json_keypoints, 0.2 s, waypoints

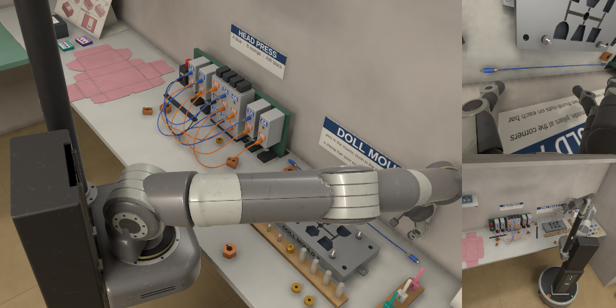R 785 29 140, 12 43 -90, -39 85 35, 136, tips 0 -81 176, 30 125 157, 0 79 178, -30 125 157. Base. Camera -22 -604 1107, 30 69 -66, 94 -35 6
{"arm": {"points": [770.5, -22.1, 247.4, 815.5, -37.3, 112.4, 754.7, 95.5, 167.4], "thumb": [0.0, -80.5, 175.7], "index": [30.3, 124.7, 157.0], "middle": [0.0, 78.9, 177.7], "ring": [-30.3, 124.9, 156.6]}, "base": [0.0, 0.0, 0.000]}

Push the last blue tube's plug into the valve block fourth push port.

{"arm": {"points": [789.6, -22.5, 237.9, 836.2, -38.4, 103.4, 775.2, 95.0, 157.2], "thumb": [0.0, -80.6, 175.7], "index": [30.3, 124.2, 156.5], "middle": [0.0, 79.3, 177.3]}, "base": [0.1, 0.0, 0.000]}
